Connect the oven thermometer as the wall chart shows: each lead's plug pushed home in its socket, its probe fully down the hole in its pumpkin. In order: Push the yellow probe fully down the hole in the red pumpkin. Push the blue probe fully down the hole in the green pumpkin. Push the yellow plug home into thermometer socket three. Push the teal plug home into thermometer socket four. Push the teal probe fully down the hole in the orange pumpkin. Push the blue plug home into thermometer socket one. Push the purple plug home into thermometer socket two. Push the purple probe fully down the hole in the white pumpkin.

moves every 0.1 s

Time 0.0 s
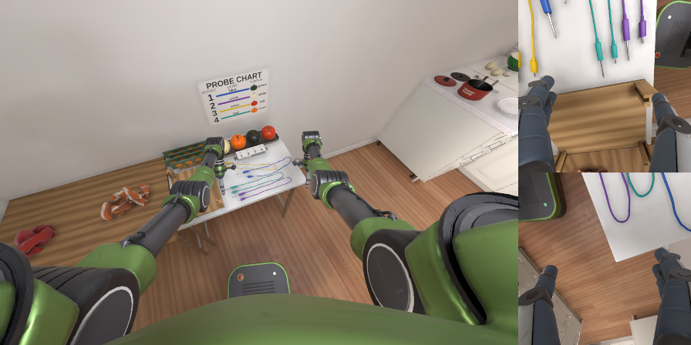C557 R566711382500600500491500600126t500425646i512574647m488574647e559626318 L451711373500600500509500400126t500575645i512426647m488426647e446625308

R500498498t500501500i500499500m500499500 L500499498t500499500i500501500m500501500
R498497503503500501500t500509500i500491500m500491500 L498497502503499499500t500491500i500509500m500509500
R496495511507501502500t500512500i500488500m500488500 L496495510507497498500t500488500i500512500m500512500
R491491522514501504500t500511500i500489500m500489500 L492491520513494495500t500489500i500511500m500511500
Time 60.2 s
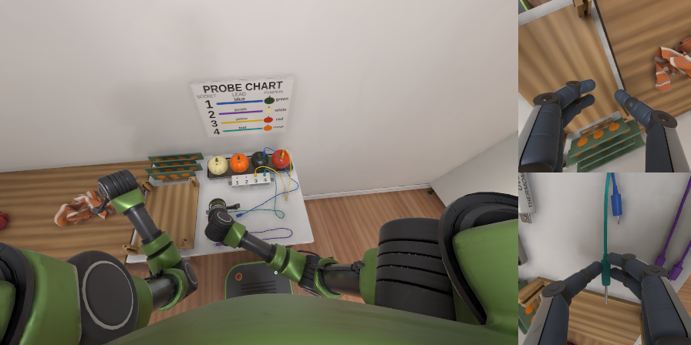C557 R458688320491596526531527409006t500489645i512512646m488513646e546655254 L369663319480598498409482537026t500522645i512479647m488479647e438655251

R508454540531487488500t500511495i500491496m500490496
R508461545532488483500t500513494i500490495m500489496
R508467547532490479500t500514493i500488495m500488495
R508473547530491476500
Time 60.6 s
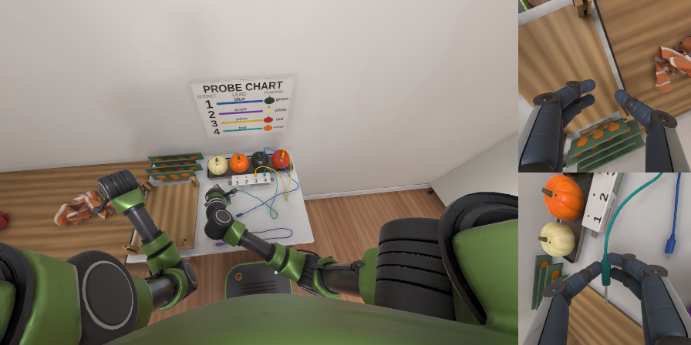C557 R461674337504580560552550430006t500490644i512511646m488513646e545655255 L369663319480598498409482537026t500522645i512479647m488479647e438655251

R509477547528493473500
R509481547526494471500
R509484548524496469500
R509487548522496468500
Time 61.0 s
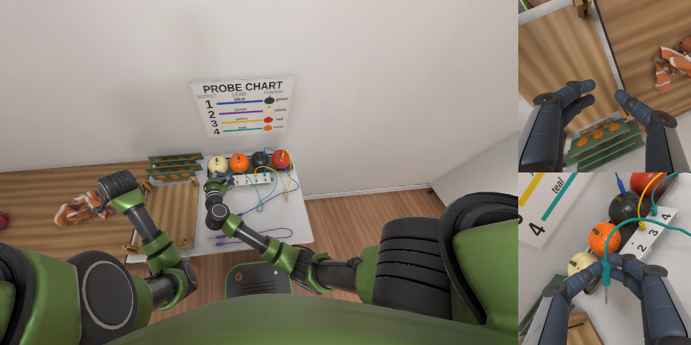C557 R465667356525552582574544450006t500490644i512512646m488513646e540654258 L369663319480598498409482537026t500522645i512479647m488479647e438655251

R510490548520497467500
R512494549518498465500
R512497550516498465500
R513501548512499467500
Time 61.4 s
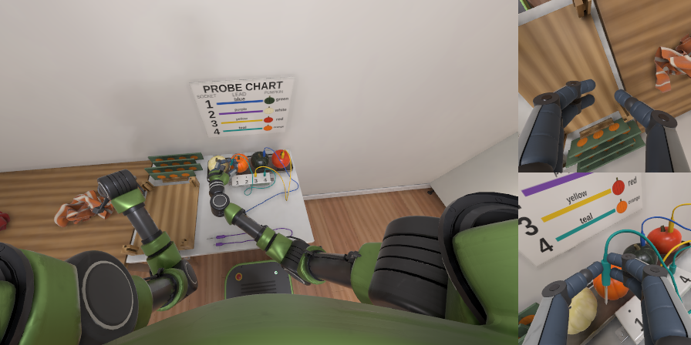C557 R469664374538518591590517459006t500490644i512512646m488513646e534652264 L369663319480598498409482537026t500522645i512479647m488479647e438655251

R513504543508499472500
R511506533504500479500
R509507523502500486500
R506505512501500493500t500511496i500490496m500489496
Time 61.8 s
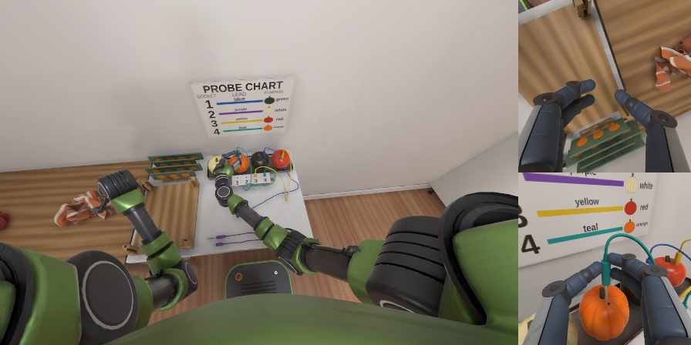C557 R473666386541503591591496459006t500490644i512512646m488513646e531650271 L369663319480598498409482537026t500522645i512479647m488479647e438655250

R504501505500500497500t500508497i500492497m500491497
R502500500
hold
hold
R501500498
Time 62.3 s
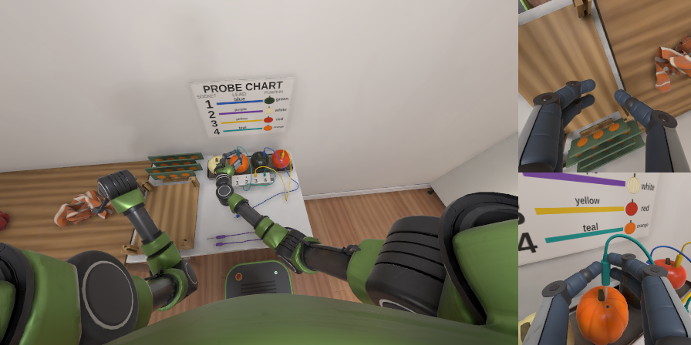C557 R473667387541503591591495459006t500489645i512512646m488513646e530650272 L369663319480598498409482537026t500522645i512479647m488479647e438655251

R502501497
R502503495
R502504496
R502504498
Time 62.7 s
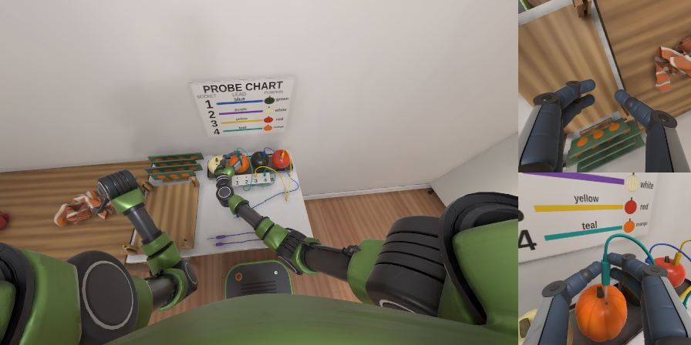C557 R473668386541503591591495460006t500489645i512512646m488513646e531650271 L369663319480598498409482537026t500522645i512479647m488479647e438655251

R502503500
R502501501
R502501501
R502501501
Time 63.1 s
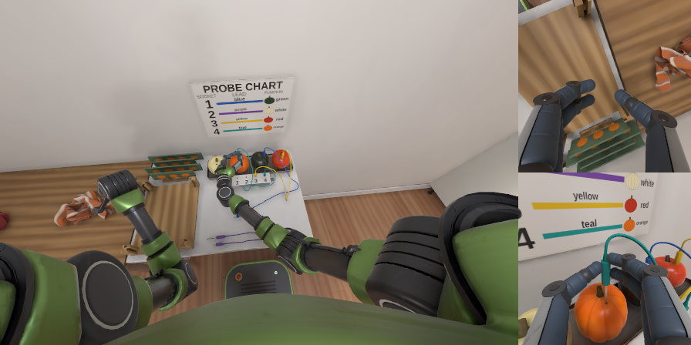C557 R474669386541503591591495459006t500489645i512512646m488513646e531650271 L369663319480598498409482537026t500522645i512479647m488479647e438655251

hold
R502501500
R501502500
R501502499
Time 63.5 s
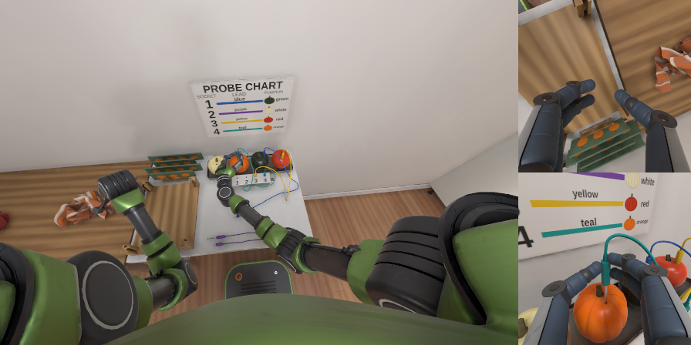C557 R474670387541503591591495459006t500489645i512512646m488513646e530650272 L369663319480598498409482537026t500522645i512479647m488479647e438655251

R501503499
R501504498
R501506499
R501506499
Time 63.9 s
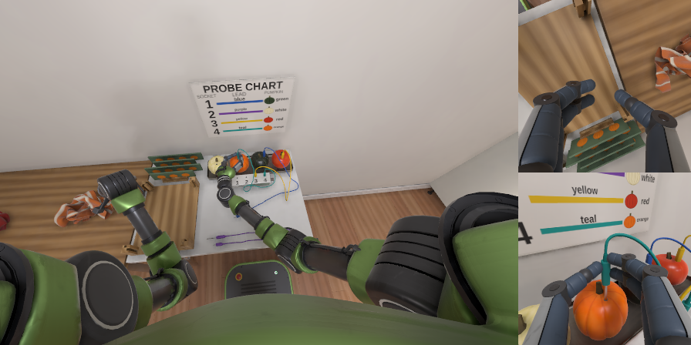C557 R474672387541503591591495459006t500489645i512512646m488513646e530650272 L369663319480598498409482537026t500522645i512479647m488479647e438655251

R501504499
hold
hold
hold
R501502499t500510496i500490496m500490496
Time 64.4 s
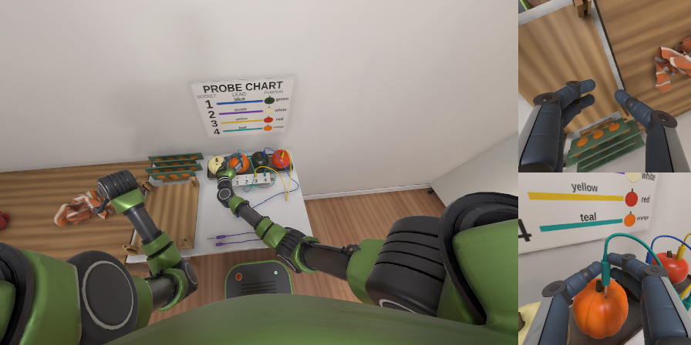C557 R474673387541503591591495459006t500489645i512512646m488513646e530650272 L369663319480598498409482537026t500522645i512479647m488479647e438655251

R501505499t500511495i500490495m500489495
R501507499t500512495i500489495m500488495
R501509499t500513495i500488495
R502510500t500515493i500487494m500486494
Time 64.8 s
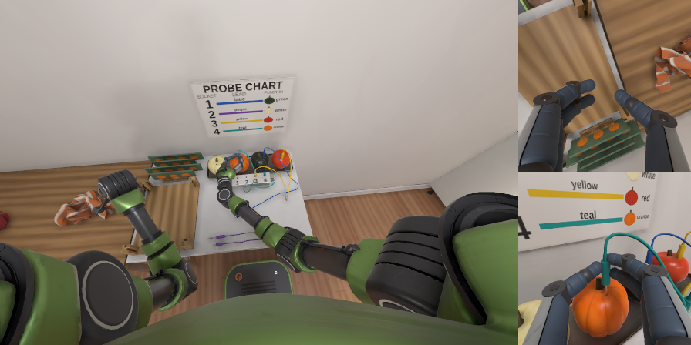C557 R474674387541502591591495459006t500489645i512511645m488513646e529649273 L369663319480598498409482537026t500522645i512479647m488479647e438655251

R502511500t500517492i500486494m500485494
R501510500t500518491i500485493m500484493
R502512499
R502514499
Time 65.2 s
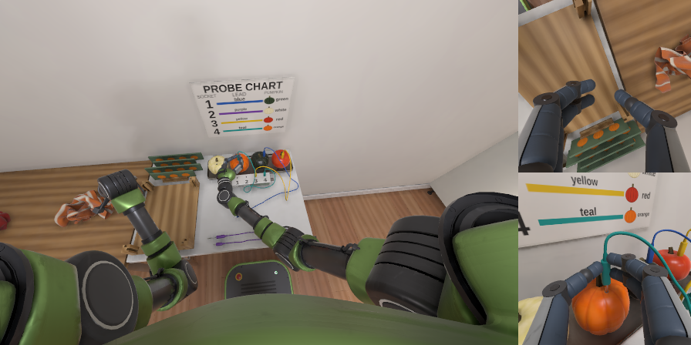C557 R473676387541502591591495459005t500490645i512511645m488513646e528649274 L369663319480598498409482537026t500522645i512479647m488479647e438655251

R503516499
R502513500
R502512499
R502512499
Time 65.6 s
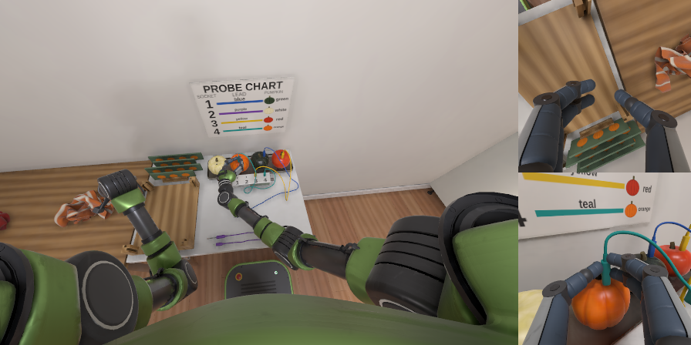C557 R474680387541502591591495459005t500490645i512511645m488513646e528648275 L369663319480598498409482537026t500522645i512479647m488479647e438655251

R502511499
R503510499
R503510499499500501500t500519490i500486494m500485494
hold
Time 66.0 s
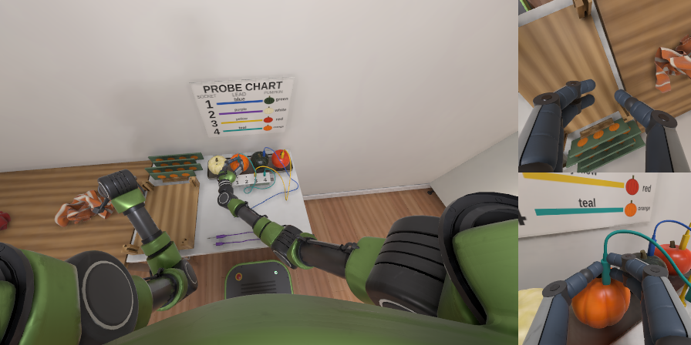C557 R473681388541501591591495459005t500490645i512511645m488513646e526648276 L369663319480598498409482537026t500522645i512479647m488479647e438655252

hold
hold
R502504499
R501500498t500514493i500489496m500488495
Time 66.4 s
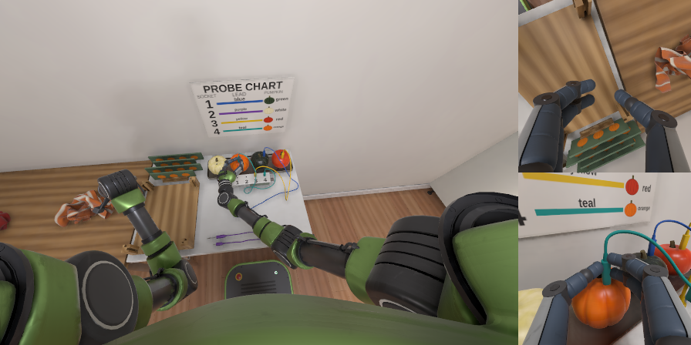C557 R473681387541501591591495459005t500490644i512511645m488513646e527648276 L369663319480598498409482537026t500522645i512479647m488479647e438655252

R501499498t500505498i500496499m500496499
R501498499t500499500i500501500m500501500
Rt500498500i500502500m500502500
R501499497t500500499i500500499m500500499
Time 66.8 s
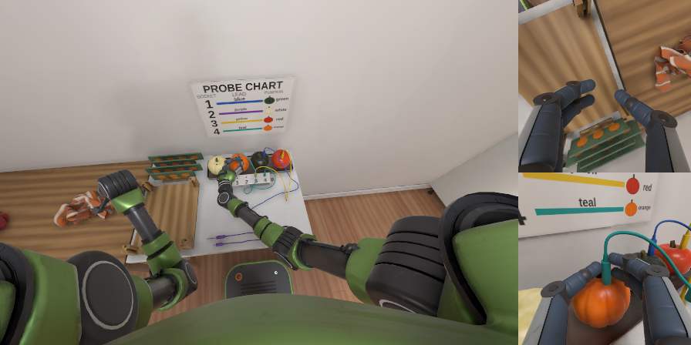C557 R473680386541503591591495459009t500488645i512513646m488515646e528648274 L369663319480598498409482537026t500522645i512479647m488479647e438655251

R499498492t500499500i500501500m500501500
R496496486t500494500i500505500m500504500
R490492474500500501500t500492501i500506501
R486489463500499503500t500494501m500503500
